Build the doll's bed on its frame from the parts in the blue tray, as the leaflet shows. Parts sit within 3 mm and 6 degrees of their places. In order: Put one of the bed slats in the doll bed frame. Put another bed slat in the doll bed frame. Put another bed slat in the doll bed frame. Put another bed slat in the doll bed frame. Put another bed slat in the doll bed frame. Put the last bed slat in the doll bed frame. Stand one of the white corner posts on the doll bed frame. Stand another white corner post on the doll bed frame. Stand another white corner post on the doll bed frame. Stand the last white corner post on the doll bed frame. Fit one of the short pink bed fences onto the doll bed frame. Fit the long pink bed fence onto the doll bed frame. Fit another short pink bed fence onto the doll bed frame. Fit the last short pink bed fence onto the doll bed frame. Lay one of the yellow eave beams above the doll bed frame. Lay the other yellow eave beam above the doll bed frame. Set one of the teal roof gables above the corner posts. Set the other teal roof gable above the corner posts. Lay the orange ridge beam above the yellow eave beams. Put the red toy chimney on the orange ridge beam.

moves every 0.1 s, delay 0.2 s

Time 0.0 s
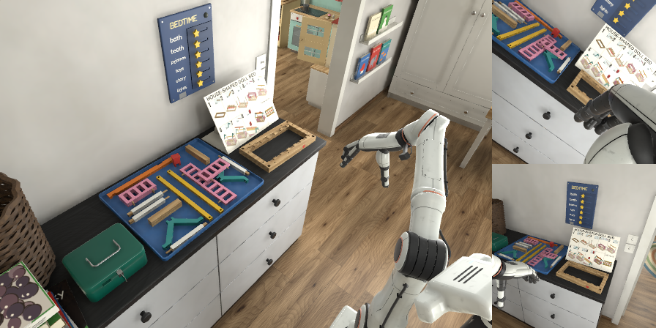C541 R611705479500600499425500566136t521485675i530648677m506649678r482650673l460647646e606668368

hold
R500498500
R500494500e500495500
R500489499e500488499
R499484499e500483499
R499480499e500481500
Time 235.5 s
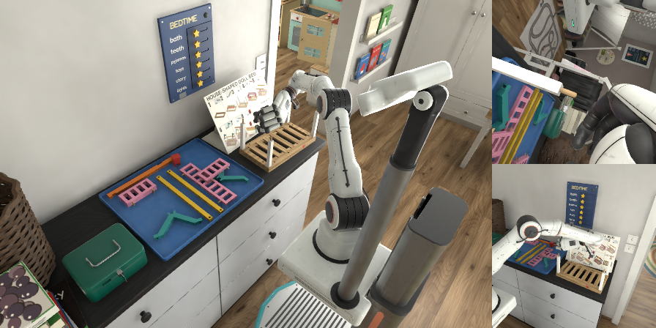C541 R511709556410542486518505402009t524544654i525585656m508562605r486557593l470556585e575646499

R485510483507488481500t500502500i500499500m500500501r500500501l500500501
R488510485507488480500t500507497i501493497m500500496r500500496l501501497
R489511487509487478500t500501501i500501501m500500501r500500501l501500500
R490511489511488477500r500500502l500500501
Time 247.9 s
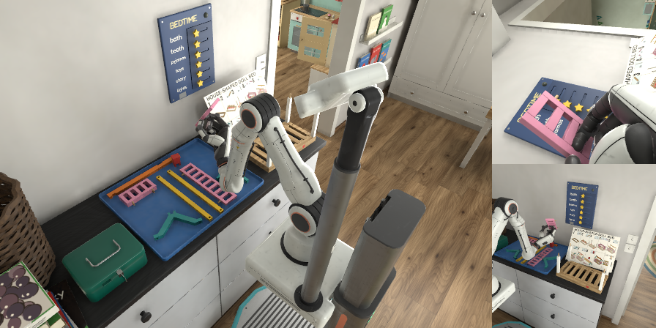C541 R459692544426442533545493589000t525552654i526581656m509564589r486561579l469559572e513638472

R526513509486515523500
R526515508487515524500
R524517507488515523500
R522518507488515523500
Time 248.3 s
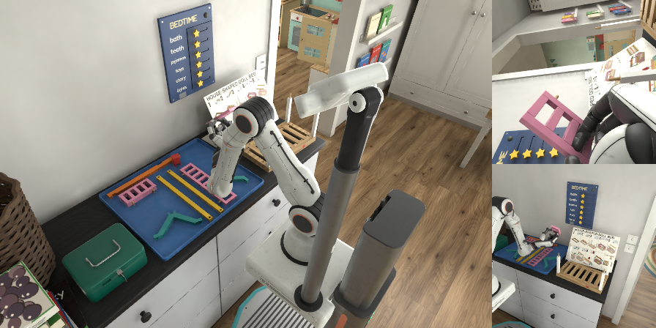C541 R472696551456433560559529575000t525552654i526581656m509564589r486561579l469559572e508638466

R521519506488516523500
R520520505488516523500
R517519505489515521500
R516517505490513518500
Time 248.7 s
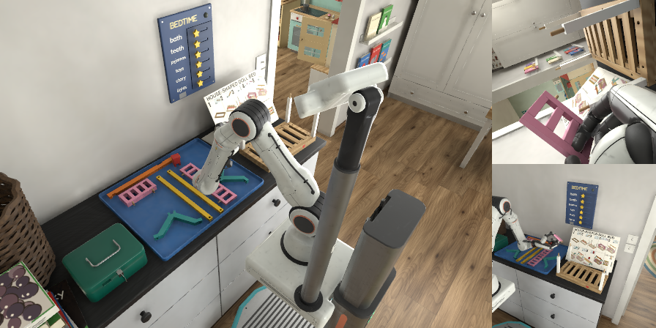C541 R484705555495436577558561554000t525552654i526581656m509564589r486561579l469559572e505638462

R514513504491511514500
R512510504493509512500
R511509504493508512500
R511508504493508511500
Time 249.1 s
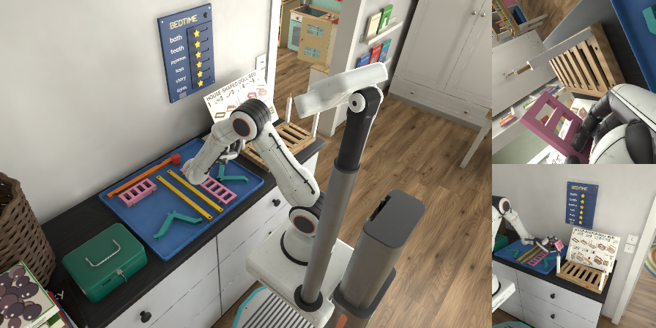C541 R492714557526451583548581533000t525553654i526581656m509564589r486561579l469559572e506637462

R511507504494508511500
R511508505494508511500
R511507505494508511500
R512506505494508511500
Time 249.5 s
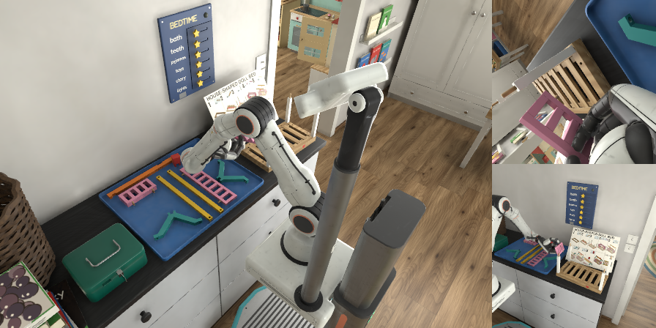C541 R498719559544465583537591519000t525553654i526581656m509564589r486561579l469559572e509635463

R512506504494508512500
R513506504494508512500
R512506505494508512500
R511508505495507511500
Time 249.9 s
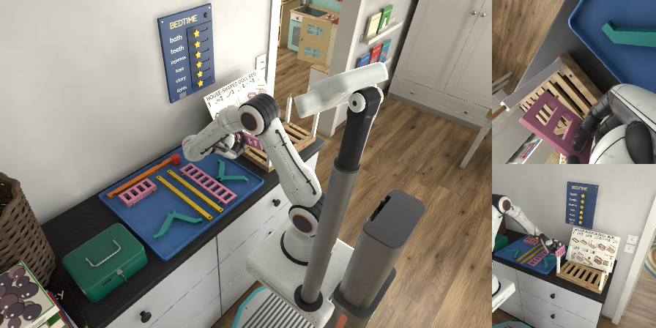C541 R503723561559481579522597507000t525553654i526581656m509564589r486561579l469559572e513634464

R510516504496506510500
R508522503497505509500
R505522501498503505500
R503518499499501502500
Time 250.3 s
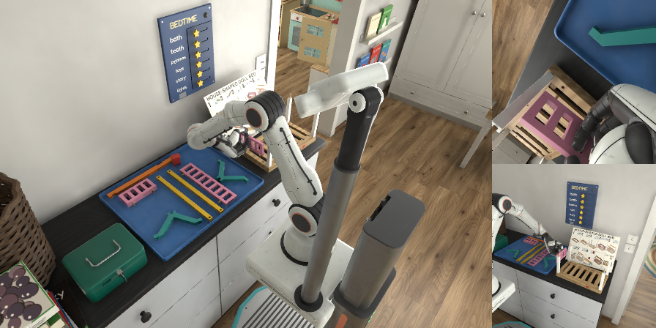C541 R508729563569497573507600498000t525553654i526581656m509564589r486561579l469559572e516632467

R501509499
hold
hold
hold
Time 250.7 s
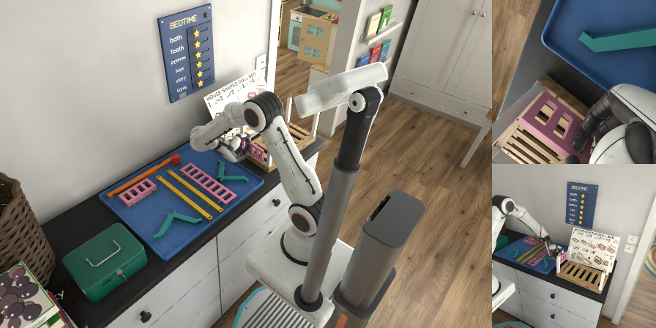C541 R509737563571501570502600496000t525553654i526581656m509564589r486561579l469559572e515635469

R503503501499499501500
R506506504499498502500
R509504506
R509501507500499502500
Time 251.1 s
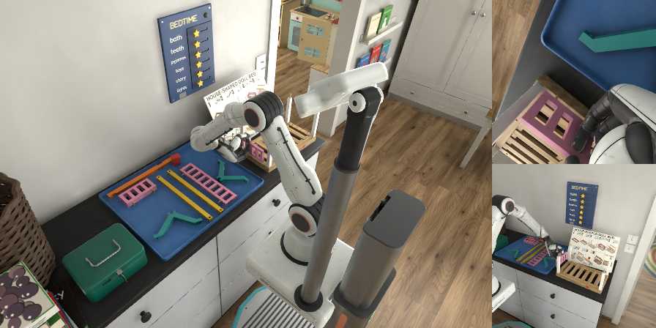C541 R509737563571502571501600495000t525553654i526581656m509564589r486561579l469559572e515635469

R509500507
R508500506
R505500503
hold
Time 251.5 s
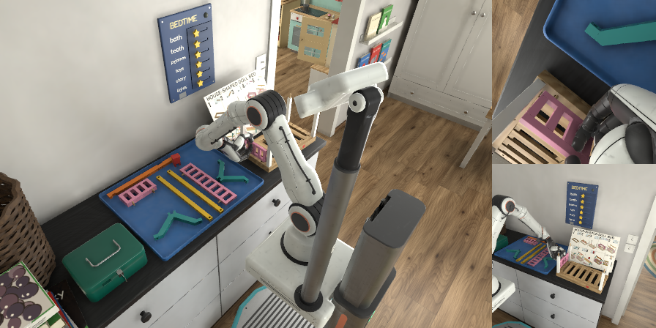C541 R513739566569504572499600495000t525553654i526581656m509564589r486561579l469559572e517634470

hold
hold
R501500500
R501501500
R501501499
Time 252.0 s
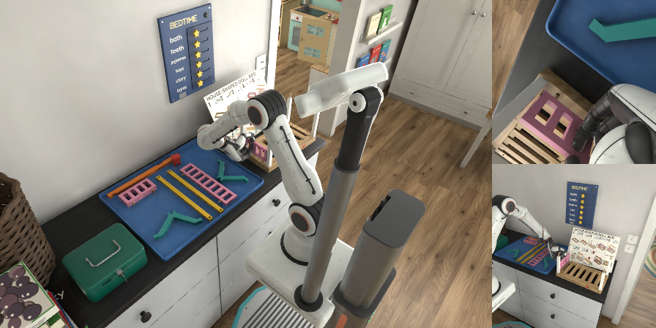C541 R514739567569504572499600495000t525553654i526581656m509564589r486561579l469559572e518634471

R501501499
R501501499
R501501500
R501501500
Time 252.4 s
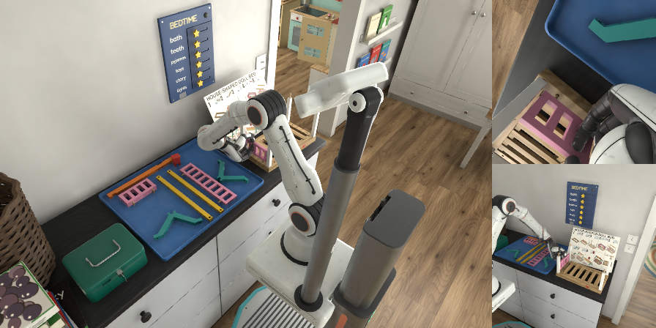C541 R514740567569504572499600495000t525553654i526581656m509564589r486561579l469559572e518634471

R501501499
R501501499
R501501499
R501502499
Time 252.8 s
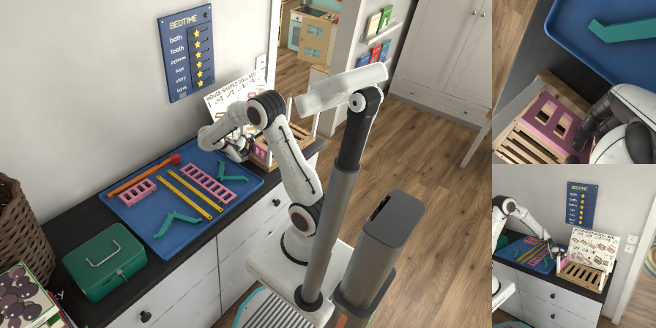C541 R514741567569504572499600495000t525553654i526581656m509564589r486561579l469559572e517635472

R501502499
R500502499
R500502500
R501502500
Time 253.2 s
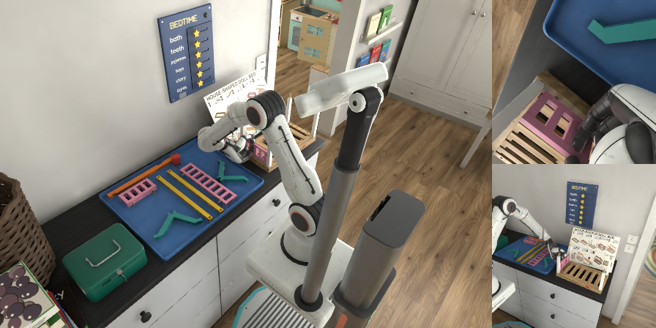C541 R514742567569504572499600495000t525553654i526581656m509564589r486561579l469559572e517635472

R501502499
R501502499
hold
R501500499
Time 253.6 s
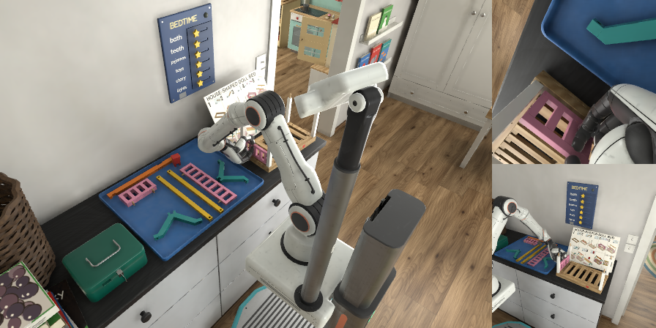C541 R514743567569504572499600495000t525553654i526581656m509564589r486561579l469559572e516636472

R501500499
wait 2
Rt501504499i501496498
Rt501500500i500499500
Rt500499500i500501500
Rt500498500i500502500
Rt500498499i500502499
Rt500497500i500503500
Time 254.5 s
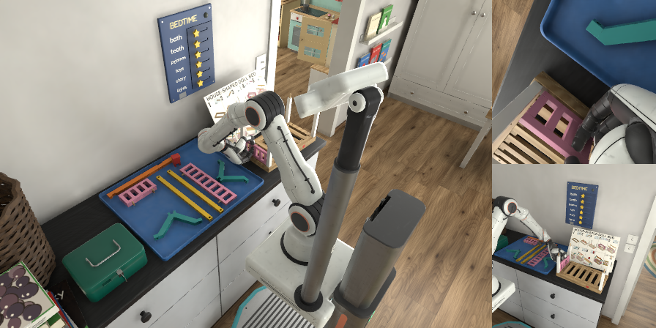C541 R514744567569504572499600495000t525551655i526582657m509564589r486561579l469559572e516636473

Rt500498500
Ri499503500
hold
hold
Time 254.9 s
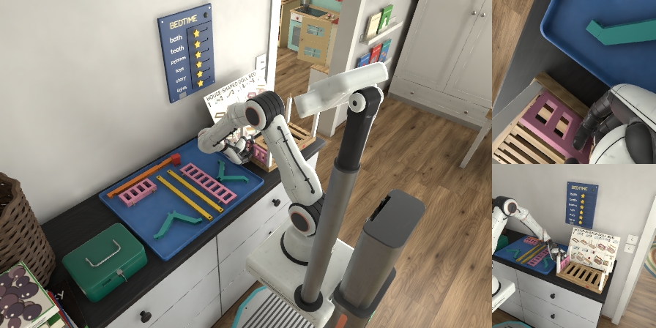C541 R514744567569504572499600495005t525548654i525585657m509564589r486561579l469559572e516636473

hold
Rr501500500l499500500
R500498499
hold
R499499498i500499500r499500500l501500500
R497499496
R495499493
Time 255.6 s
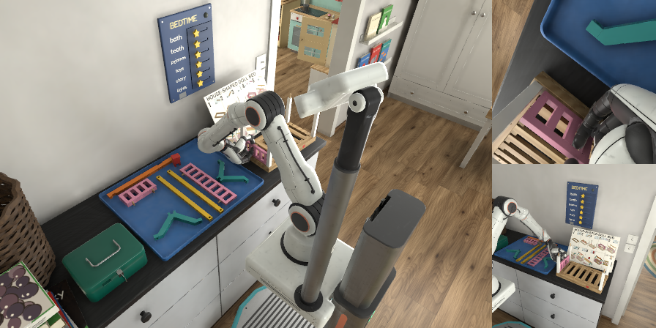C541 R514743567569504572499600495006t525548654i525587656m509564589r487561580l468559572e516636472

R493499491i500499500
R494499493m500499504r500499502l501498503
R497499497i500501500m500499508r500498506
Rt500499500i500501500m500499508r500495507l501497508
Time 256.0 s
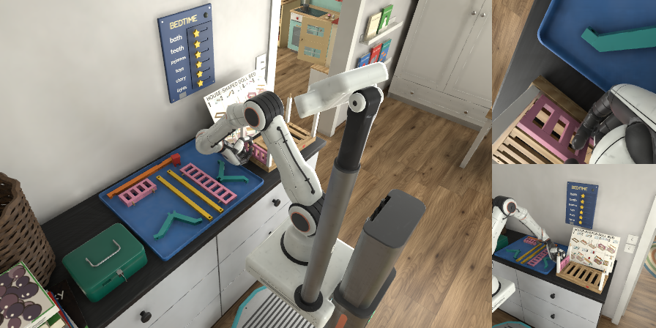C541 R511743565569504572499600495005t525548654i525586656m509564589r486561580l468559572e515636471

Rm500500509r500498508l501499505
Rm500500503r500500505
Rm500500503r500501505l501500502
Rm499500503l500500502
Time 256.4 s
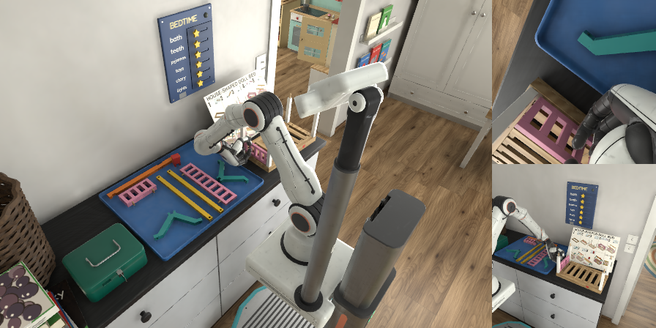C541 R510743564569504572499600495006t525547654i525586657m509562599r486557588l469556579e515636471

Rr500500503l500500502
Rm500500503r500499502l500500503
R499493497
R495483494501499499500m500500502
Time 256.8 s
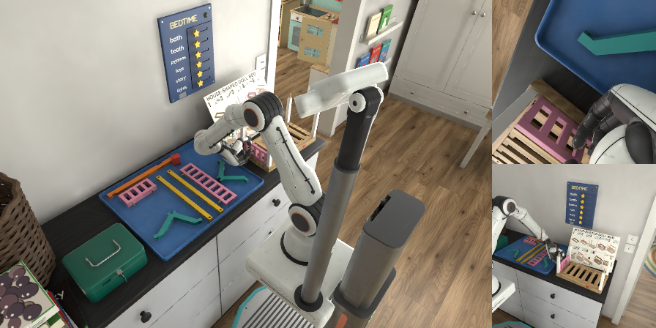C541 R510743564569504572499600495006t525547654i525587657m509562603r486558593l469556582e515636471

R491474496502493497500l501499501
R489471502504484495500
R487471509506478492500
R483472515507475490500
